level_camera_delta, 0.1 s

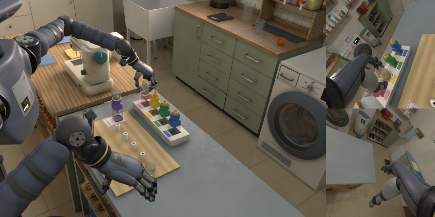R -65 608 514, 0 100 0, 100 0 6, 96, tips 15 -12 123, 21 106 124, 4 106 125, -13 107 122, -28 104 102. L -57 771 1276, 0 100 0, -100 0 6, 39, tips 15 -18 124, 24 -72 125, 6 -72 125, -10 -41 57, -22 -42 52. Base. Camera 987, 2 57 82, 100 -4 0

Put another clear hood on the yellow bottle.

R500500500500500500500 L533485526501491500485t500489498i499505499m500506499r500500500l500500500 B500500500
